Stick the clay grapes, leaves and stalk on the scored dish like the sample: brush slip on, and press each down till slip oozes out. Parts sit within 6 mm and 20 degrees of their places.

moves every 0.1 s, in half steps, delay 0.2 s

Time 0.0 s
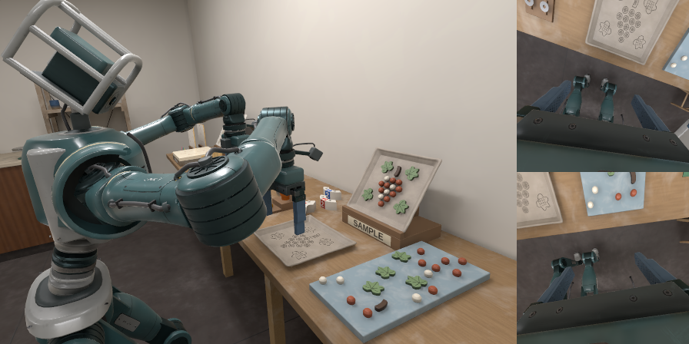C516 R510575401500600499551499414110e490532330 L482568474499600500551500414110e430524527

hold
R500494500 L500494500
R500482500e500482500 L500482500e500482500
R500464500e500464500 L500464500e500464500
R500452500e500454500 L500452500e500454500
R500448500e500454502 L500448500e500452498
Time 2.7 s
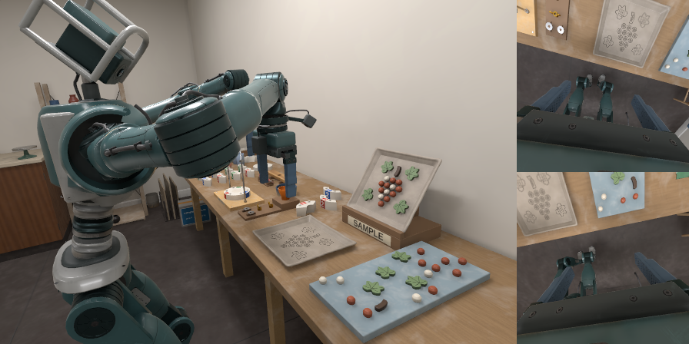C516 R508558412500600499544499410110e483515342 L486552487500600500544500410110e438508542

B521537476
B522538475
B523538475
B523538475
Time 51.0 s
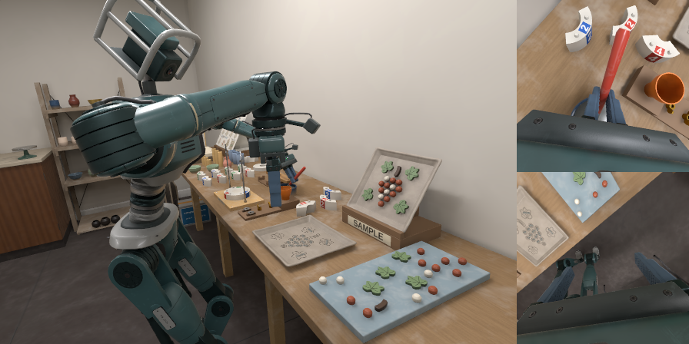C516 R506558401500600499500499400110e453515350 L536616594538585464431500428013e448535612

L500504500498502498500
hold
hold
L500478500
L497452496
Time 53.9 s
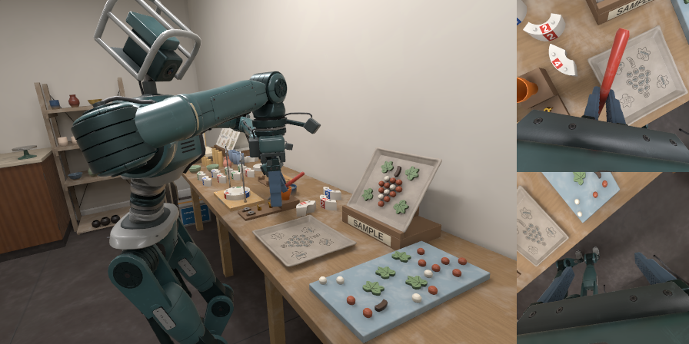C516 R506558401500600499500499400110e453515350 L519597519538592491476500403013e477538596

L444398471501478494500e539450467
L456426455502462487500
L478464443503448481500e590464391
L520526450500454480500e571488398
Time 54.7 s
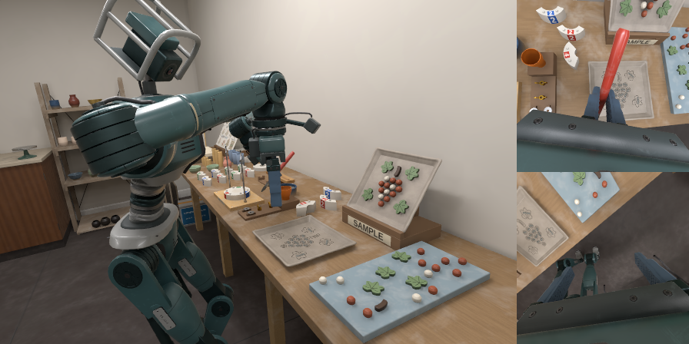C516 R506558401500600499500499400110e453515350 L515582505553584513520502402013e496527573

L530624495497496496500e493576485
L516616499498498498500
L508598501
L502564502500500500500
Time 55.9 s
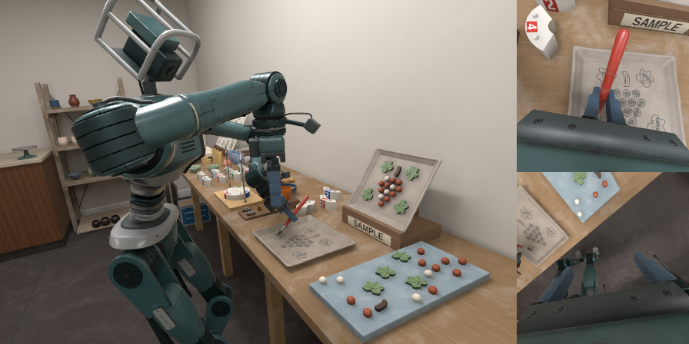C516 R506558401500600499500499400110e453515350 L524620500555582516527501404013e496551564

L510486443
L511496437
L512510441
L510510462
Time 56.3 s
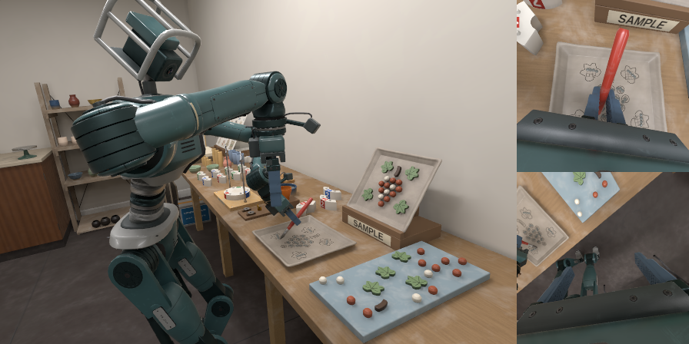C516 R506558401500600499500499400110e453515350 L526618490556581516527500404013e499552555

L505504483
L508500490
L520498488500500498500e505490485
L544490486
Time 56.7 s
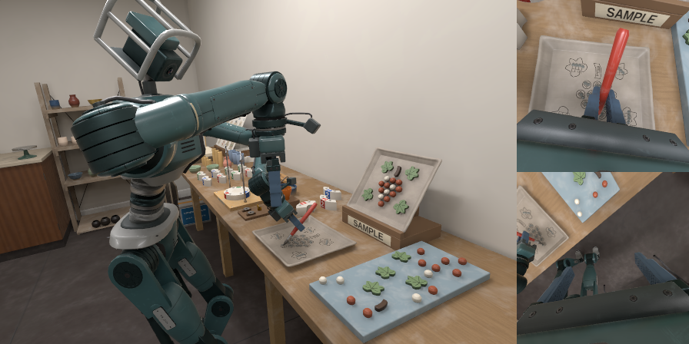C516 R506558401500600499500499400110e453515350 L528620483556581516527500404013e499554546

L561484489
L544488494
hold
L502500500
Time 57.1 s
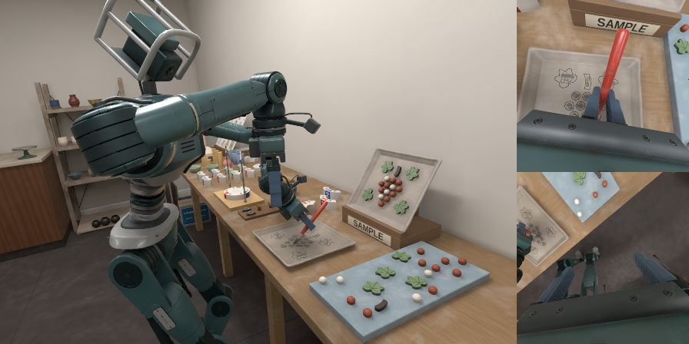C516 R506558401500600499500499400110e453515350 L538618480557581516527500404013e501552543

hold
L506502501
L532508496
L556514492
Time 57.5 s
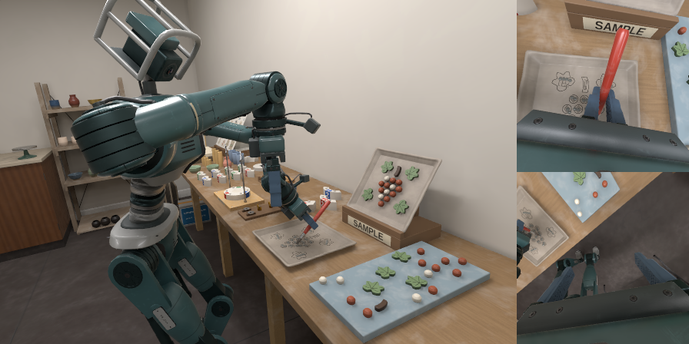C516 R506558401500600499500499400110e453515350 L539618480557581516527500404013e501551543

L544512494
L520504499
L513500504
L519498513500500498500e503490506
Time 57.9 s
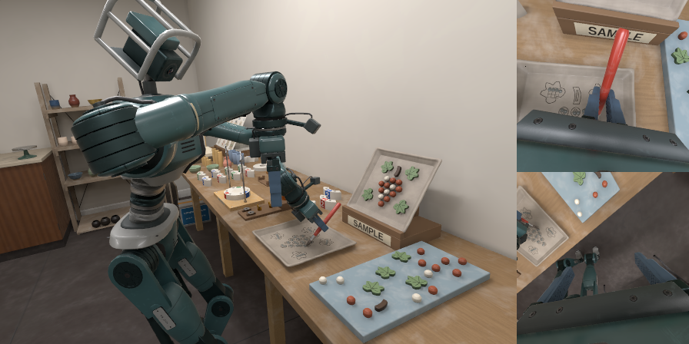C516 R506558401500600499500499400110e453515350 L547620479556581516527500404013e501552540

L522490533
L523484551500500498500
L523496563
L523510559
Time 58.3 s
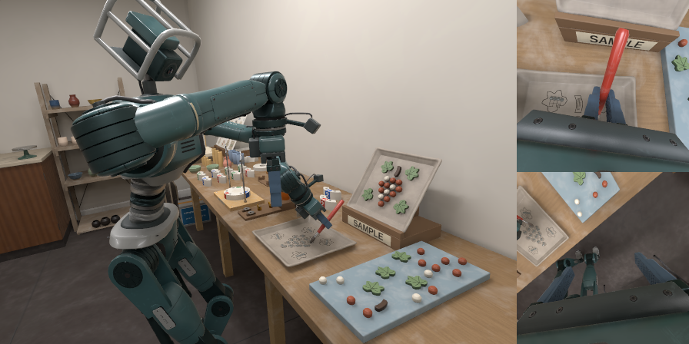C516 R506558401500600499500499400110e453515350 L551619484557580516527500404013e501550543

L516512536
L509506515
L512500508
L520500513502500500500
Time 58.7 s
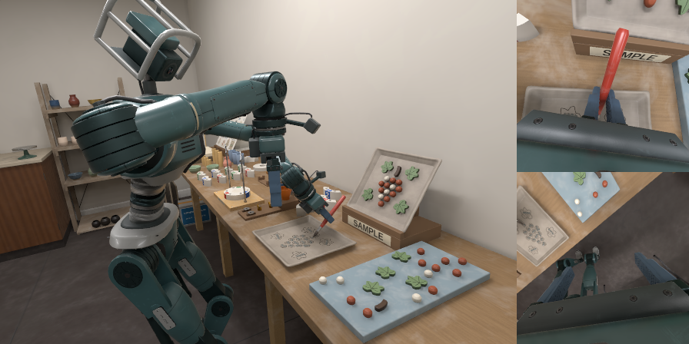C516 R506558401500600499500499400110e453515350 L555620494558580516527499404013e500550552

L527500516e502490502
L525500514
L516498509500500498500
L505500503
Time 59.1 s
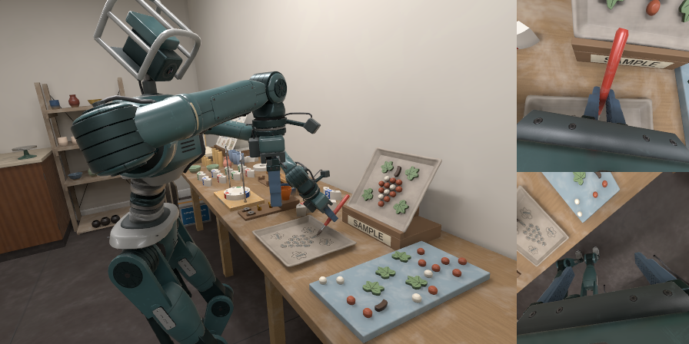C516 R506558401500600499500499400110e453515350 L559620497558580516527500404013e500549552

hold
hold
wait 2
L500486500
L496470501
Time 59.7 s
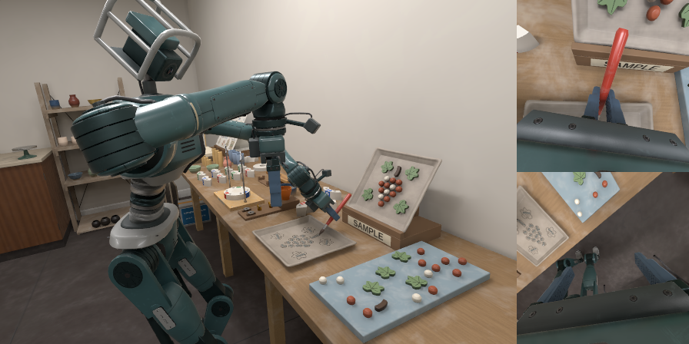C516 R506558401500600499500499400110e453515350 L561620497558580516527500404013e500549552

L483446505499500504500
L461434509497500509500e502460534
L430438516496500513500e496460547
L400456522497500517500e487476555
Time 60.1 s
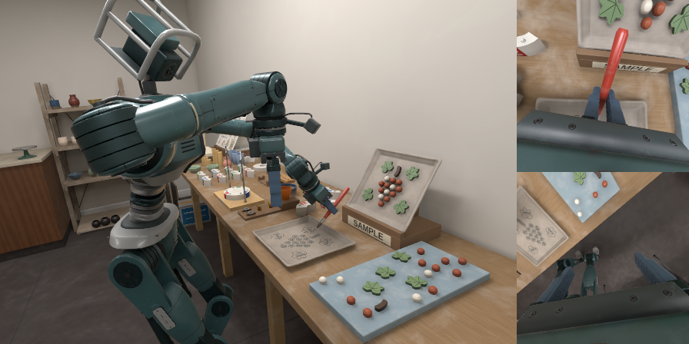C516 R506558401500600499500499400110e453515350 L558612498557581516527500404013e500546555

L383474527495500519500e481486556
L377490528496498521500e479492554
L375502526494498523500e476502551
L379510525494500523500e475510543
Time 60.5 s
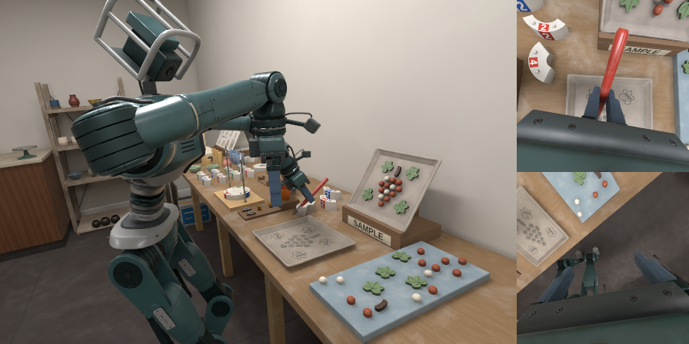C516 R506558401500600499500499400110e453515350 L537603503547587512527499404013e498540567

L388516524495500519500e476514537
L406518521497500517500e479516530
L433518514498500513500e485514519
L461516507499500508500e492510512
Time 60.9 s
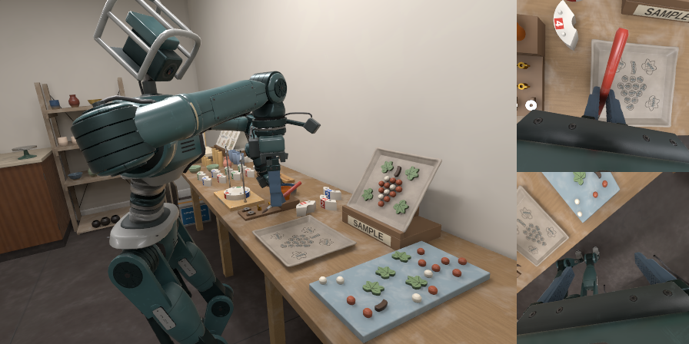C516 R506558401500600499500499400110e453515350 L512605508534594509527500404013e493541576

L482510503499498504500e497504505
L490504502
hold
hold
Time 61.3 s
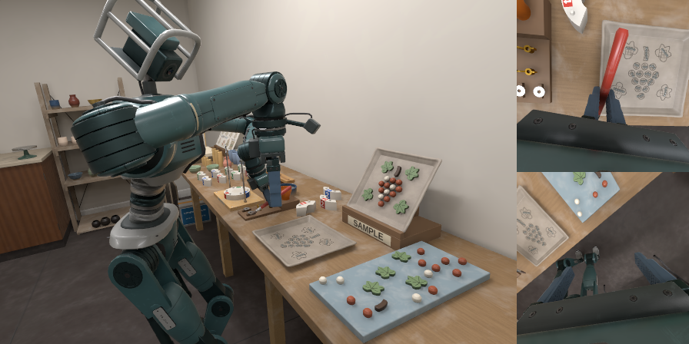C516 R506558401500600499500499400110e453515350 L504608509529595508527500404013e491543579

hold
L512496512500498500500
L526488530498492498500
L546482553494484499500
L561478572494478499500
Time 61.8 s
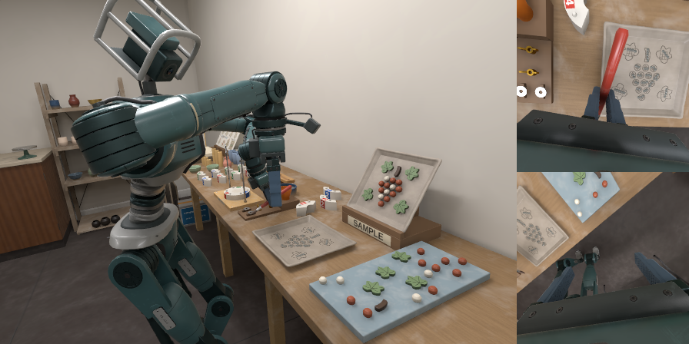C516 R506558401500600499500499400110e453515350 L506607511529595508529500404013e490543580

L570476585493476497500
L572476589491474497500
L575478590491474497500e457476542
L575478592493474497500e465474533
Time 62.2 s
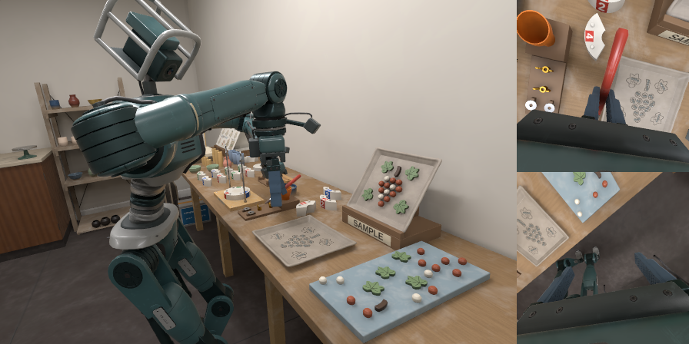C516 R506558401500600499500499400110e453515350 L519602527528596508544495410013e482538592

L575478592493472497500
L573480591491472497500
L567484582493474495500
L557490569495478497500
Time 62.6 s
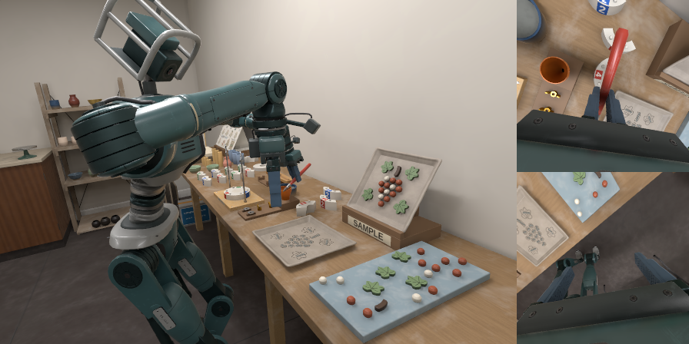C516 R506558401500600499500499400110e453515350 L535598547528596508561489422013e473534599

L542496552496484499500
L526500532498490498500
L511502516
hold
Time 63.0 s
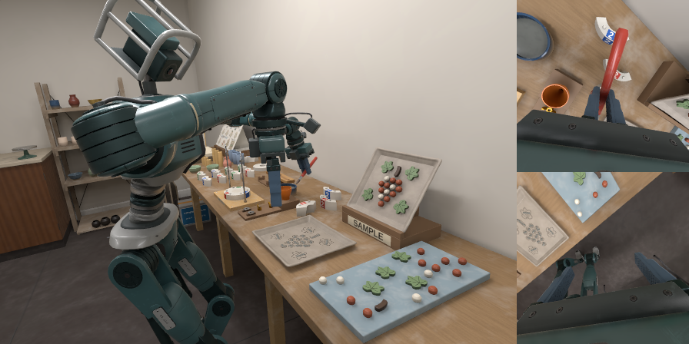C516 R506558401500600499500499400110e453515350 L546596560528596508572485432013e471533601

L500500500
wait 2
B500504505
B499512515
L500502502498500500500 B499521525
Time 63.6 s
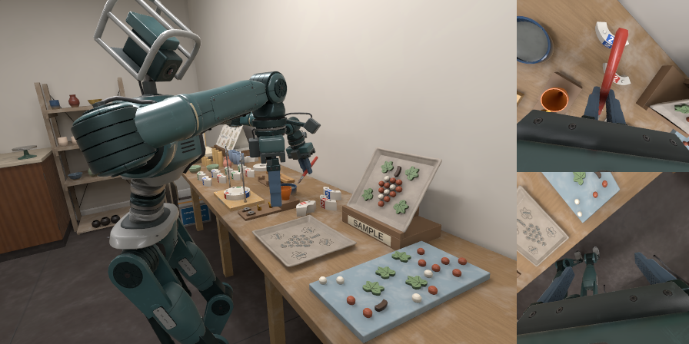C516 R506558401500600499500499400110e453515350 L547596561529595509572484432013e471533601

B499527532
B498529535
B498528533
B498524528
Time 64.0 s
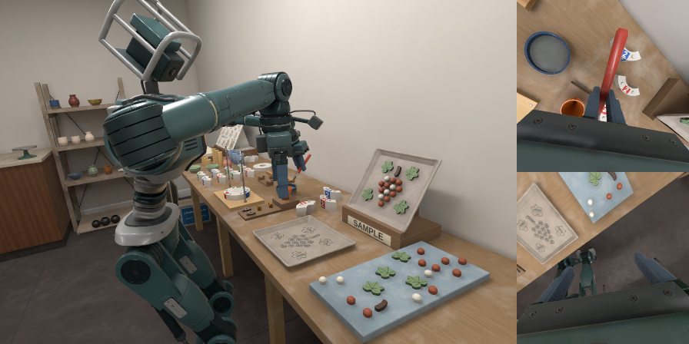C516 R510558415500600499507499400110e461515361 L541596578528595510576484437013e463533612

B499517521
B500509511
B500505506
B501509511
